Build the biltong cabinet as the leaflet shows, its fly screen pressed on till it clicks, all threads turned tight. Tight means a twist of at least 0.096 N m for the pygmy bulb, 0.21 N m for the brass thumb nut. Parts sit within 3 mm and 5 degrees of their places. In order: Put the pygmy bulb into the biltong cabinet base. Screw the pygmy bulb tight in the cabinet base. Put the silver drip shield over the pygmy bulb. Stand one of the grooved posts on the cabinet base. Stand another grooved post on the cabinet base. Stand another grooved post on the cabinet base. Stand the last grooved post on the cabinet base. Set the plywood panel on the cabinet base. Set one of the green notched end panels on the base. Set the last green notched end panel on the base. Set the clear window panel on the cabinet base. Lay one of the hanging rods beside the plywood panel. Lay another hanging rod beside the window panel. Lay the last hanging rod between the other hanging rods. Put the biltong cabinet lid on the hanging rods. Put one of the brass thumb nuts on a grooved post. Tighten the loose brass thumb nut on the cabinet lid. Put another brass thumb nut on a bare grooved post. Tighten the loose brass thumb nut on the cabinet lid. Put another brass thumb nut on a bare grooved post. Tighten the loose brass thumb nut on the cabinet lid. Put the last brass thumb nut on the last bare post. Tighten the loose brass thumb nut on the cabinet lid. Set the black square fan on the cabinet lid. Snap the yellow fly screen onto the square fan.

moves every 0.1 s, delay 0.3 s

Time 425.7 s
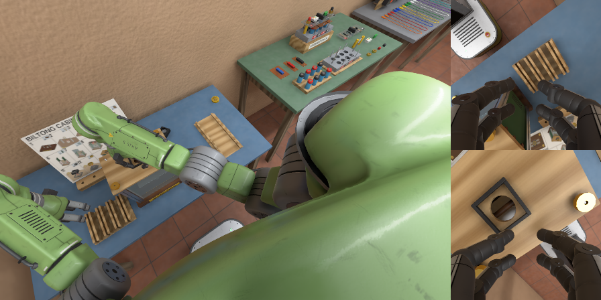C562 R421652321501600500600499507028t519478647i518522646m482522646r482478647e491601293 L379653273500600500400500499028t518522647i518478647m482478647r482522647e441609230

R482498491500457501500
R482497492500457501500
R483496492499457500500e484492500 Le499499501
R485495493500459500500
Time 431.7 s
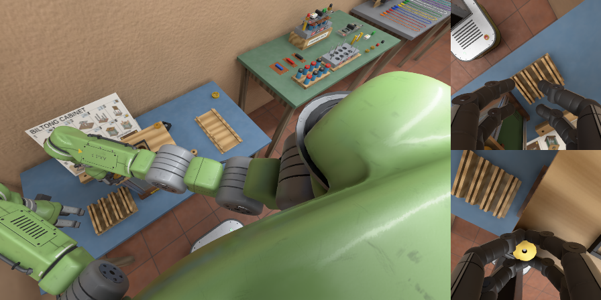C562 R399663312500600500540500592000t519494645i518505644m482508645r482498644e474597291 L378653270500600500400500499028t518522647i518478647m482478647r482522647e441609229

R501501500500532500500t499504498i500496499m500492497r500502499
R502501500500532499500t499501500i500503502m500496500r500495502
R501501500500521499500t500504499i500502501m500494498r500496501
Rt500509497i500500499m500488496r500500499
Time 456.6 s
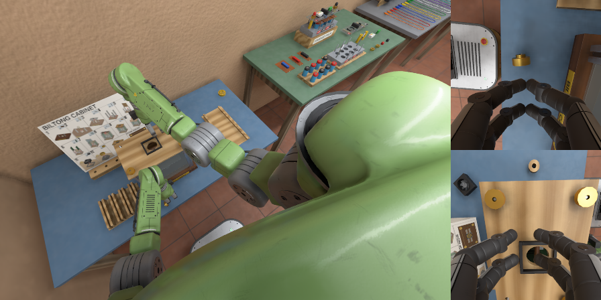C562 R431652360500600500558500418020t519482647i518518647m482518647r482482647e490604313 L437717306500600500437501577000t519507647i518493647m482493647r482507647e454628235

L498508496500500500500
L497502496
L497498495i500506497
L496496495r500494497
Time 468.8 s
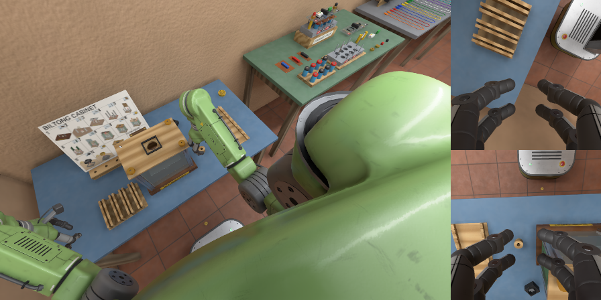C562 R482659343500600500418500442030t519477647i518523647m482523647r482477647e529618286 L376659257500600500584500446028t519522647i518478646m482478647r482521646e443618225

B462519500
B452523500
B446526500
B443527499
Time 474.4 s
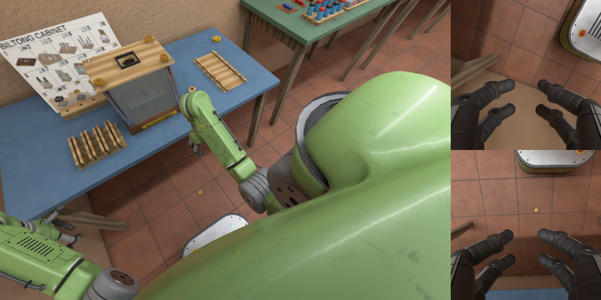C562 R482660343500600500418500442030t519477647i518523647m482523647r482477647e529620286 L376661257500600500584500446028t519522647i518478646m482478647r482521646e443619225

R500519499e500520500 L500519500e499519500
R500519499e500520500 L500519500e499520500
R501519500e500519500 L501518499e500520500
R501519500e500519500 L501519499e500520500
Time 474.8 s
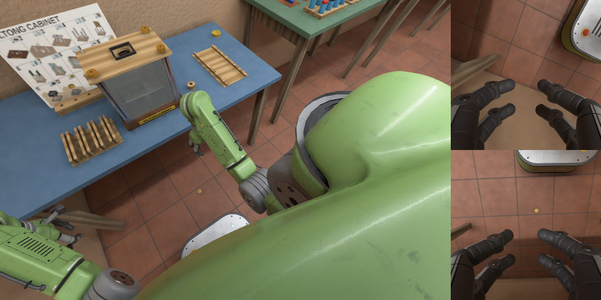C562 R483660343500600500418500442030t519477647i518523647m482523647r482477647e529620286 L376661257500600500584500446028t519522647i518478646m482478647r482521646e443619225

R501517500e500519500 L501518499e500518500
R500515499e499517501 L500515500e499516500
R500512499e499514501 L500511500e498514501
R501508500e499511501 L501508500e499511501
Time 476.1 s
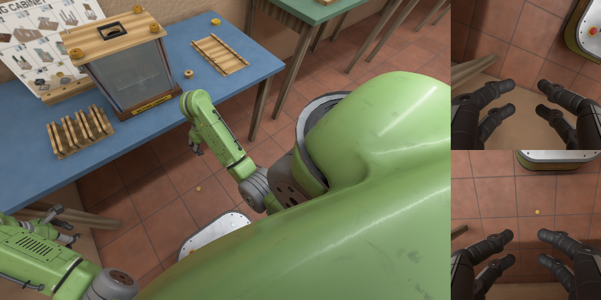C562 R482659343500600500418500442030t519477647i518523647m482523647r482477647e529619286 L376659257500600500584500446028t519522647i518478646m482478647r482521646e443619225

R500515500e500514500 L500514499e499515500
R501518500e500517500 L500518499e500516500
R501520500e500519499 L500520500e501518500
R501520500e500519500 L501519500e500519500
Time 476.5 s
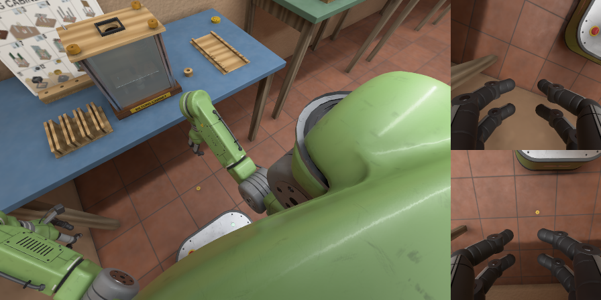C562 R482660343500600500418500442030t519477647i518523647m482523647r482477647e529619286 L376660257500600500584500446028t519522647i518478646m482478647r482521646e443618225

R500519499e500519500 L501518500e500519500
R500517499e500519500 L501517500e500519500
R501517499e500519500 L501518499e500519500
R501518500e500518500 L500518499e500519500
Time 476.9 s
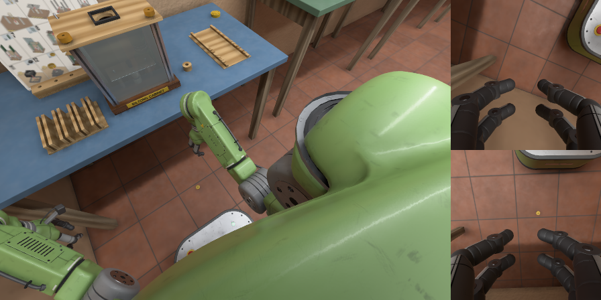C562 R483661343500600500418500442030t519477647i518523647m482523647r482477647e529619286 L376661257500600500584500446028t519522647i518478646m482478647r482521646e443618225

R501518500e500518500 L500518500e500518500
R500517500e500518500 L500517500e500517500
R500517500e500518500 L501516500e500517500
R500517500e500518500 L501517499e500518500
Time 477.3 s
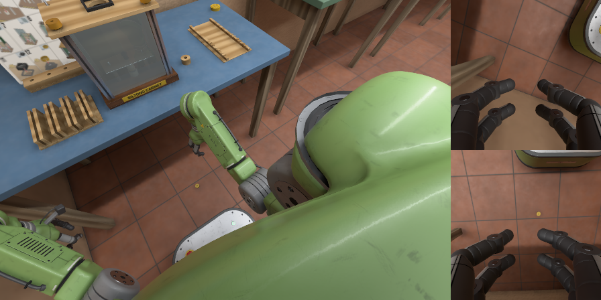C562 R482660343500600500418500442030t519477647i518523647m482523647r482477647e529619286 L376661257500600500584500446028t519522647i518478646m482478647r482521646e443619225

R501518499e500518500 L501518500e500519500
R501518499e500518500 L500518500e500519500
R501519500e500519500 L500518500e500519500
R500519500e500519500 L501518499e500519500
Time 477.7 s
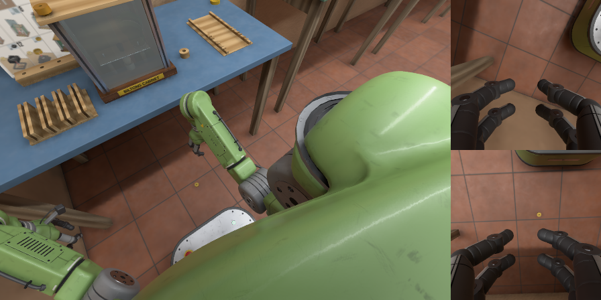C562 R482660343500600500418500442030t519477647i518523647m482523647r482477647e529619286 L376661257500600500584500446028t519522647i518478646m482478647r482521646e443618225

R500517499e500518500 L501517499e500518500
R500517499e500518500 L500517500e500518500
R501517500e500518500 L500517500e500518500
R501518500e500518500 L501518500e500518500
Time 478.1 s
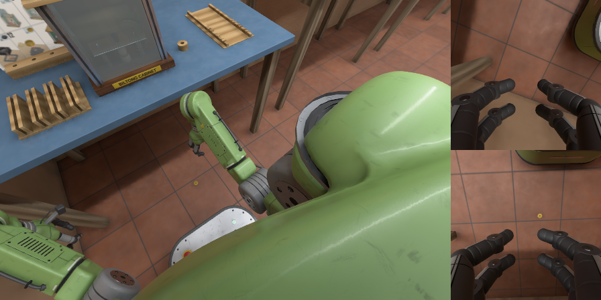C562 R482661343500600500418500442030t519477647i518523647m482523647r482477647e529619286 L376661257500600500584500446028t519522647i518478646m482478647r482521646e443619225

R500517500e500518500 L501517500e500518500
R500518499e500518500 L500518499e500518500
R500517500e500518500 L500517499e500518500
R501516500e500517500 L500516500e500517500
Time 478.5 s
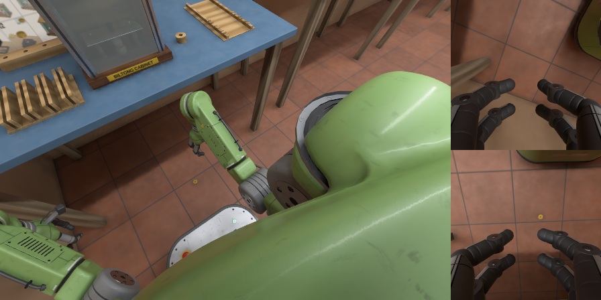C562 R483661343500600500418500442030t519477647i518523647m482523647r482477647e529619286 L376661257500600500584500446028t519522647i518478646m482478647r482521646e443619225

R501515500e500516500 L501515500e500516500
R501515499e500516500 L501515500e500516500
R500517499e500517500 L500517500e500517500
R500517500e500517500 L500517500e500517500
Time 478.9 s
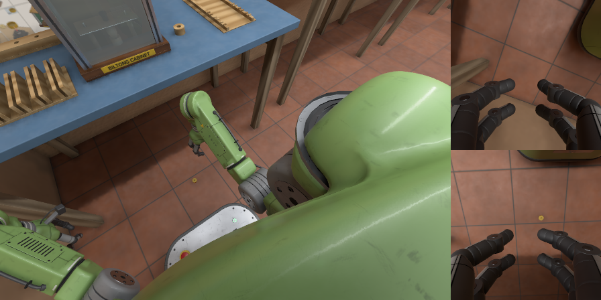C562 R482661343500600500418500442030t519477647i518523647m482523647r482477647e529619286 L376661257500600500584500446028t519522647i518478646m482478647r482521646e443619225

R500516500e500517500 L500515499e500517500
R501516500e500517500 L501516499e500517500
R501517500e500517500 L501516500e500517500
R500515500e500516500 L500515500e500516500
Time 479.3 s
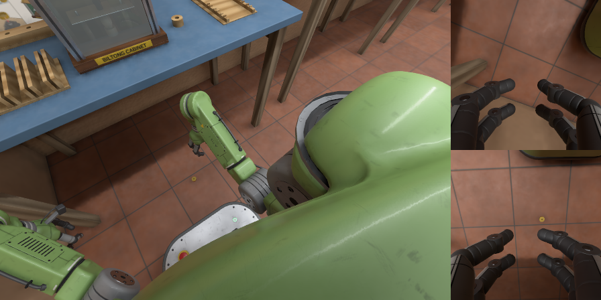C562 R482661343500600500418500442030t519477647i518523647m482523647r482477647e529619286 L376661257500600500584500446028t519522647i518478646m482478647r482521646e443619225

R500516499e500516500 L500515500e500516500
R500515499e500516500 L500515500e500516500
R500516500e500516500 L501516500e500516500
R500514500e500516501 L500515500e500516500
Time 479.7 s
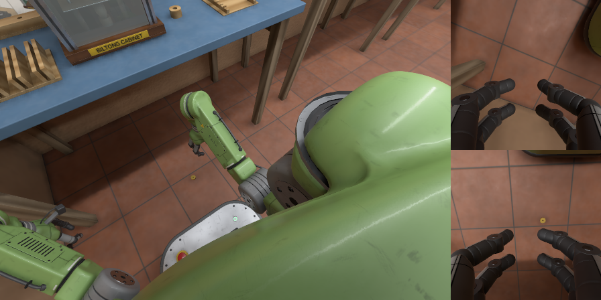C562 R482661343500600500418500442030t519477647i518523647m482523647r482477647e529619286 L376661257500600500584500446028t519522647i518478646m482478647r482521646e443619225

R501515500e500516500 L500515499e500516500
R501515500e500516500 L500515499e500516500
R501516500e500516500 L501515500e500516500
R500516500e500516500 L501516500e500516500
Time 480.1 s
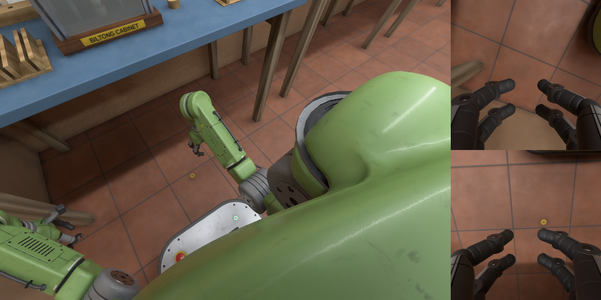C562 R482661343500600500418500442030t519477647i518523647m482523647r482477647e529619286 L376661257500600500584500446028t519522647i518478646m482478647r482521646e443619225

R500515500e500516500 L500515500e500516500
R500515499e500516500 L500515500e500516500
R500515499e500516500 L500514500e500515500
R500515500e500515500 L501515500e500515500
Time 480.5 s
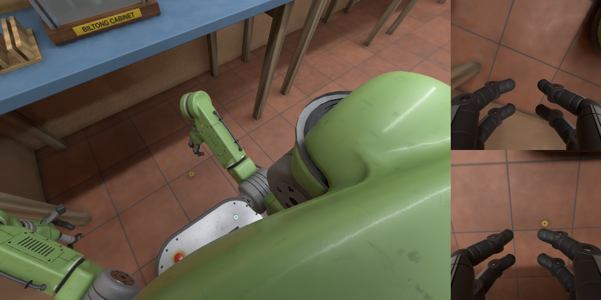C562 R482661343500600500418500442030t519477647i518523647m482523647r482477647e529619286 L376661257500600500584500446028t519522647i518478646m482478647r482521646e443619225

R500515500e500515500 L501515500e500515500
R501515500e500515500 L500514500e500515500
R501514500e500515500 L500513499e500515500
R500512500e500514500 L500513499e499515501
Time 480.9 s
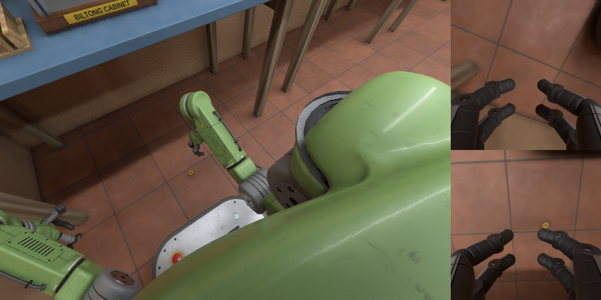C562 R482661343500600500418500442030t519477647i518523647m482523647r482477647e529619286 L376661257500600500584500446028t519522647i518478646m482478647r482521646e443619225

R500510500e499513501 L500510500e499513501
R500507499e499510501 L500507500e499509501
R501503500e499505501 Le500505501
hold
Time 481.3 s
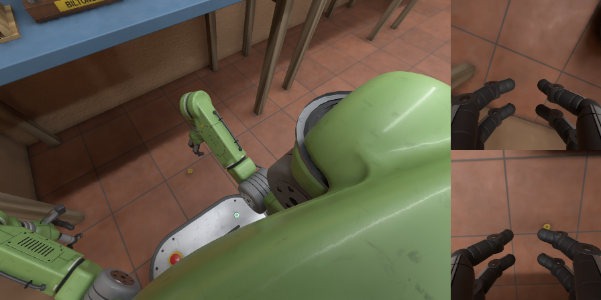C562 R482660343500600500418500442030t519477647i518523647m482523647r482477647e529619286 L376661257500600500584500446028t519522647i518478646m482478647r482521646e443619225

R500500500
hold
hold
R495507500t500501500i500499500m500499500r500501500
R489516500
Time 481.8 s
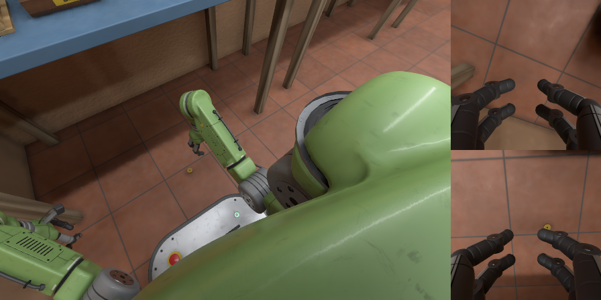C562 R482660343500600500418500442030t519477647i518523647m482523647r482477647e529620286 L376660257500600500584500446028t519522647i518478646m482478647r482521646e442620225

R482528501
R475538501
R470545501
R468547502
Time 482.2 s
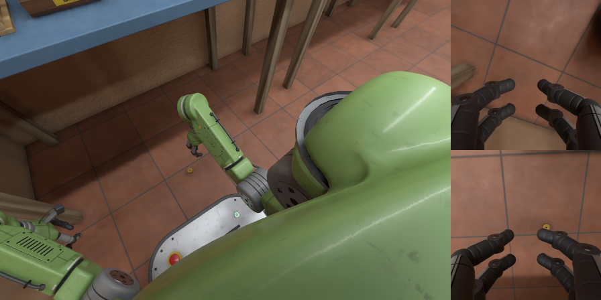C562 R479664343500600500418500442028t519478647i518522647m482522647r482478647e528622287 L376660257500600500584500446028t519522647i518478646m482478647r482521646e442620225

R468548502
R468548501
R473547501
R479545501
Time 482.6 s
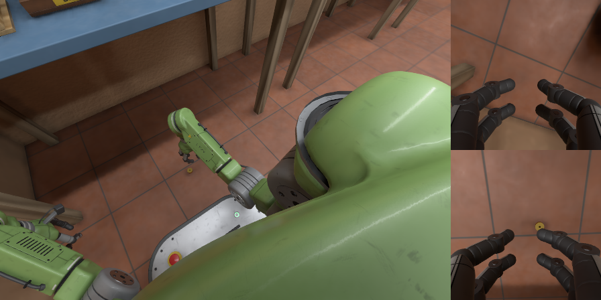C562 R466684344501600500418500442028t519478647i518522647m482522647r482478647e522629291 L376660257500600500584500446028t519522647i518478646m482478647r482521646e442620225

R488540500
R494535500
R498525500
R499515500
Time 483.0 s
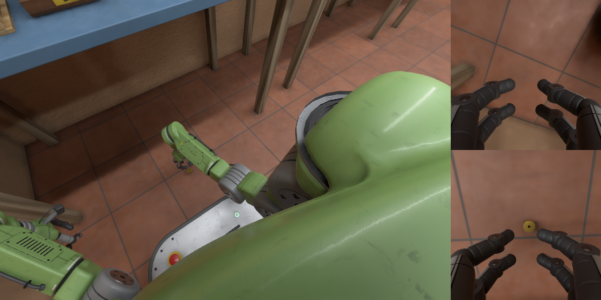C562 R456703344501600499418500442028t519478647i518522647m482522647r482478647e515632295 L376660257500600500584500446028t519522647i518478646m482478647r482521646e443620225

R500507500
hold
hold
hold
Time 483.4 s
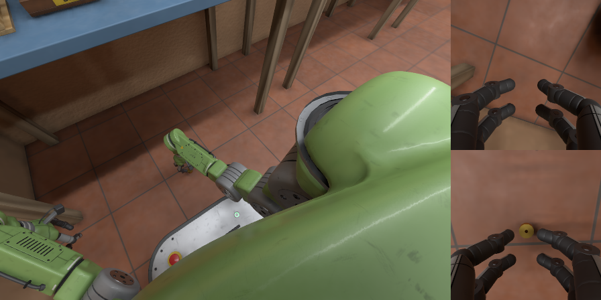C562 R455713344500600500418500442028t519478647i518522647m482522647r482478647e512633296 L376660257500600500584500446028t519522647i518478646m482478647r482521646e443620225

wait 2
R500498500
R500497500
hold
R500499500
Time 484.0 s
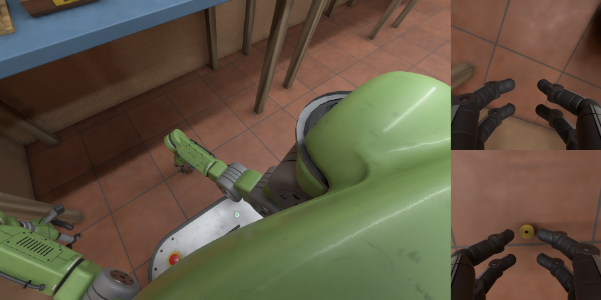C562 R455713344500600500418500442028t519478647i518522647m482522647r482478647e513633296 L376660257500600500584500446028t519522647i518478646m482478647r482521646e443620225

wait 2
R499506501
R499513501
R499519500
R499522500
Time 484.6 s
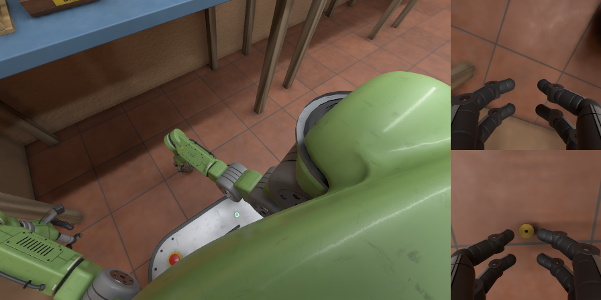C562 R455712344500600500418500442028t519478647i518522647m482522647r482478647e513633296 L376660257500600500584500446028t519522647i518478646m482478647r482521646e443620225

R499521500
R500517501
R500515500
R500514500t500503500i500497500m500497500r500503500
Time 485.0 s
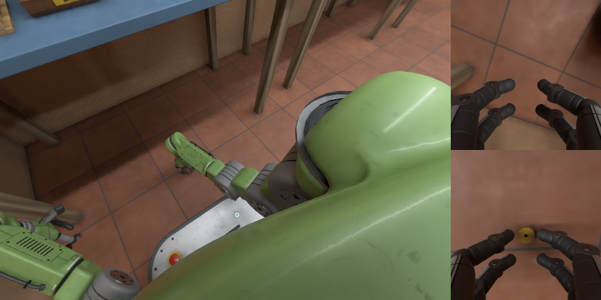C562 R454720345500600500418500442028t519478647i518522647m482522647r482478647e510632298 L376660257500600500584500446028t519522647i518478646m482478647r482521646e443620225

R500512500t500505500i500495500m500495500r500505500
R500508500t500505500i500495500m500495500r500505500
R500504500t500505500i500494500m500495500r500505500
Rt500505500i500494500m500495500r500505500
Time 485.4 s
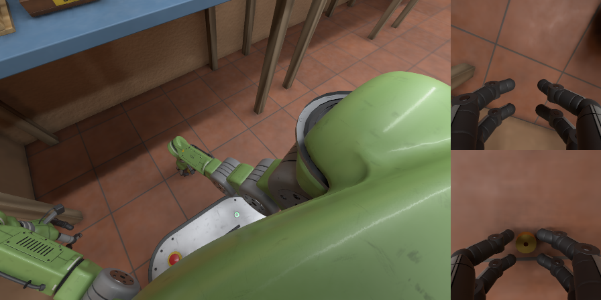C562 R454727345500600500418500442027t519479647i518521647m482522647r482479647e508632300 L376660257500600500584500446028t519522647i518478646m482478647r482521646e443620225

Rt500505500i500494500m500495500r500505500
Rt500505500i500495500m500495500r500505500
Rt500502499i500496499m500497499r500504499
Rt500505498i500492496m500493497r500507497
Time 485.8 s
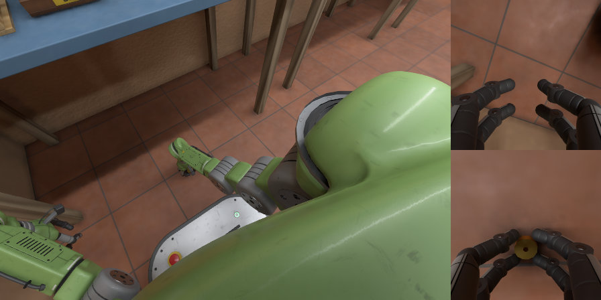C562 R454730345500600500418500442013t519486647i518515647m482516647r482485647e507631301 L376660257500600500584500446028t519522647i518478646m482478647r482521646e443620225

Rt500504498m500494497
Rt500505498i500492497m500494498r500507497
Rt500506497i500492497m500493497r500508497
Rm500492497r500508496
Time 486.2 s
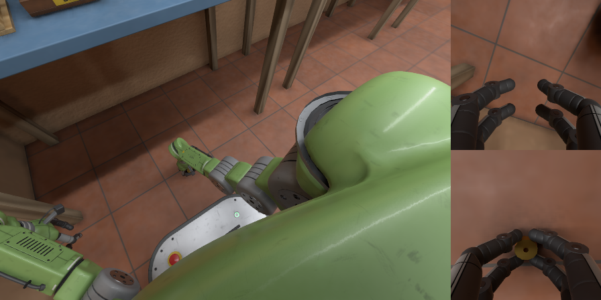C562 R454730345500600500418500442006t519489646i518511646m482511646r482490646e507631301 L376660257500600500584500446028t519522647i518478646m482478647r482521646e443620225

hold
Ri500491496
hold
Ri500493497
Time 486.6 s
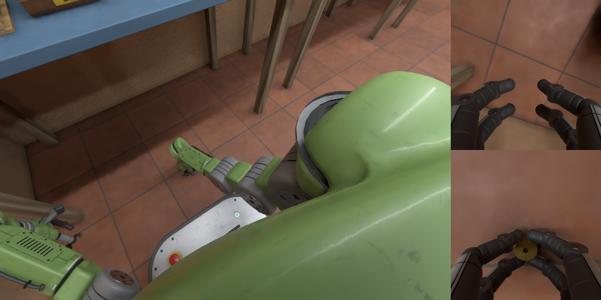C562 R454730345500600500418500442003t519490645i518509646m482510645r482491645e507631301 L376660257500600500584500446028t519522647i518478646m482478647r482521646e443620225

Ri500492496m500493497r500507497
Rt499505498m500492496r500508496
R500498500
R500493500i500492496
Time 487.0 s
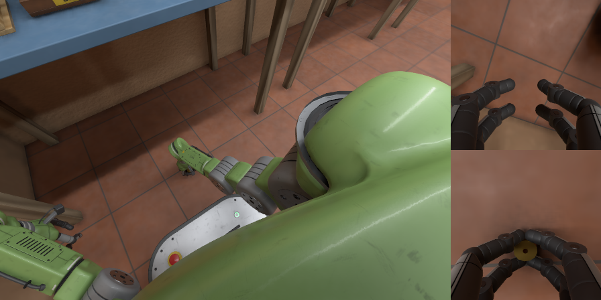C562 R454730345500600500418500442000t519492645i518507645m482508645r482493644e507631301 L376660257500600500584500446028t519522647i518478646m482478647r482521646e443620225

R500486500r500508497
R502481498
R503478496t500505498i500491496r500509497
R506477491t500506497i500489495m500490495r500511495
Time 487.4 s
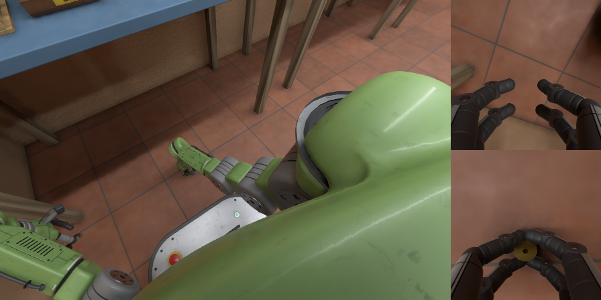C562 R454729345500600500418500442000t519492644i518507645m482507644r482493644e507632300 L376660257500600500584500446028t519522647i518478646m482478647r482521646e443620225

R509474486t500508497i500487494m500488495r500513494
R513470482t500510496i500485493m500486494r500515493
R515468480
R514471481t499509496i500485493
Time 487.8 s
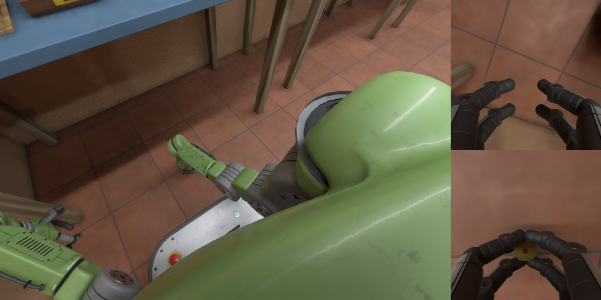C562 R455720343499600500418500442000t519492644i518506644m482507644r482493644e512634296 L376660257500600500584500446028t519522647i518478646m482478647r482521646e443620225

R511476483t499509496i500484492m500486493r500516493
R508484488
R505490493
R502495497
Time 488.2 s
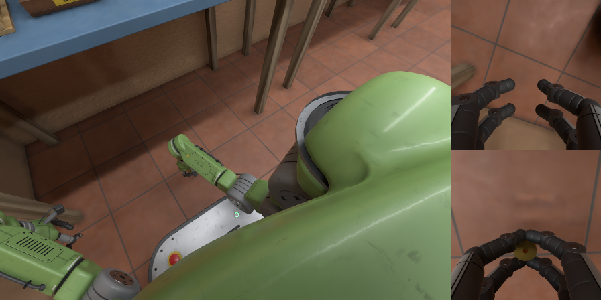C562 R461707335499600501418500442000t519494644i518506645m482506644r482493644e522636287 L376660257500600500584500446028t519522647i518478646m482478647r482521646e442620225

hold
hold
hold
R501499500
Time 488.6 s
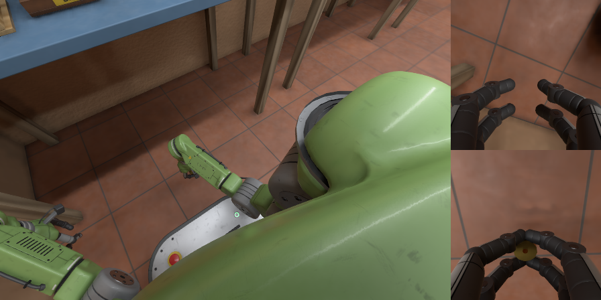C562 R463702331499600500418500442000t519494645i518506645m482506644r482494645e525636285 L376660257500600500584500446028t519522647i518478646m482478647r482521646e442620225

R501496500e500494500 L501496500e500497500
R500492500e500491500 L501492500e500494500
R500489500e499487500 L500488500e500489500
R500486499e500486500 L500486500e500486500
R500482500e500482500 L500482500e500482500
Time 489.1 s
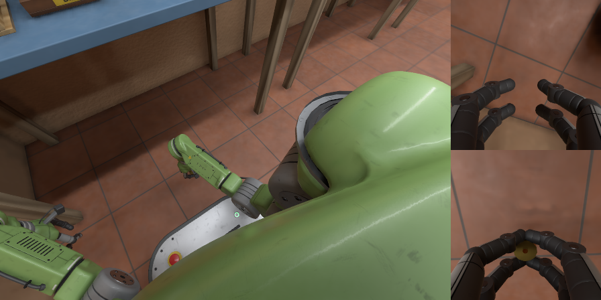C562 R464702331500600500418500442000t519494645i518506645m482506644r482494645e525636285 L376660257500600500584500446028t519522647i518478646m482478647r482521646e443620225

R500479500e500479500 L501479499e500480500
R500476500e500476500 L501476499e500476500
R501473500e500475500 L500473500e500474500
R501470500e500475500 L500471500e499473501
